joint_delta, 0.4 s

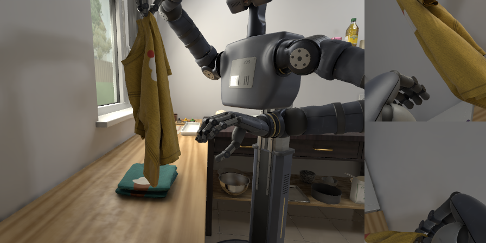R joints 131 2 -93 81 80 -95 72, 531 60 1391, 20 -21 -96, 98 0 21, 0, tips 15 40 125, 21 53 126, 2 48 126, -13 47 122, -28 49 109. L joints -15 70 -26 140 132 38 -87, 442 216 1062, 72 -17 -67, -62 27 -74, 54, tips 15 -12 124, 21 -81 126, 4 -81 126, -13 -82 121, -28 -83 109. Torso joints 799. Base. Camera 746 586 1206, -51 -84 -17, -86 52 0

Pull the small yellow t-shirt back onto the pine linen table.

R492475495454492511481500t505539478i498476489m503488493r500500500l500500500 L509317441505418629403501t500500500i500500500m500500500r500500500l500500500 B500500500
